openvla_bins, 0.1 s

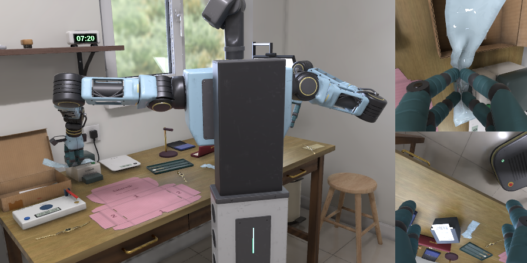R 395 -53 1524, -13 91 39, -36 32 -88, 112, tips 19 -66 131, 19 66 131, -19 66 131, -19 -66 131. L -508 124 1458, -17 86 48, -56 -49 67, 0, tips 18 5 132, 19 -9 133, -19 -8 133, -19 7 133. Base. Camera 584, -3 -97 -25

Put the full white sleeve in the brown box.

128 128 128 128 128 128 255 128 128 128 128 128 128 128 128 128 128 128 128 109 132 121 128 127 128 0 128 128 128 128 128 128 128 128 128 128 128 128 128 128 128
